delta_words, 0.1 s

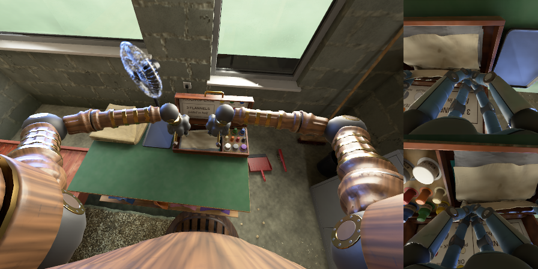R 78 780 519, -7 94 33, -66 -29 69, 0, tips 0 -10 181, 11 -1 182, -1 10 183, -11 1 184. L -110 780 521, 10 94 31, -75 28 -60, 0, tips 0 10 180, 12 4 181, 0 -8 183, -14 -4 182. Camera 1708, 0 85 53, 100 0 0

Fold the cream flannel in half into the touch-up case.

R right 1 down 4 near 6t500528481i458502468m501455468r546499468 L down 3 near 6t500473481i459496469m500543469r542503470
